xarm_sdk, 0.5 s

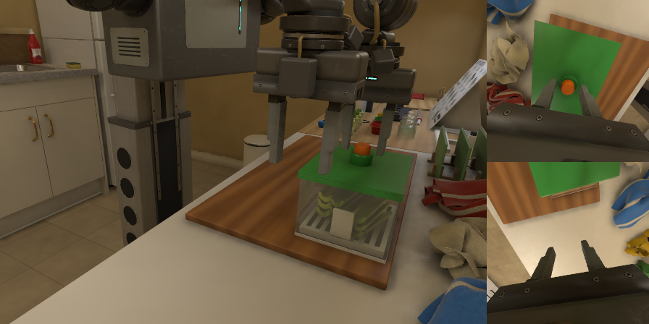R 482 -279 189, -1 0 -100, 100 10 -1, 50. L 505 -87 163, 1 0 -100, -100 -9 -1, 44. Base. Camera 631 -616 318, -53 77 -35, 82 57 3
right.set_servo_cartesian([481.8, -279.0, 188.7, -179.7, -0.1, 95.5])
right.set_gripper_position(388)
left.set_servo_cartesian([504.8, -86.9, 162.9, -179.5, -0.2, -85.0])
left.set_gripper_position(341)
base.move(0.0, 0.0, 0.0)

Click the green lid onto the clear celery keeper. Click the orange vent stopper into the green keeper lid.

right.set_servo_cartesian([481.7, -279.1, 188.3, -179.7, -0.1, 95.5])
left.set_servo_cartesian([495.1, -74.4, 177.5, -179.6, -0.1, -85.1])
left.set_gripper_position(350)
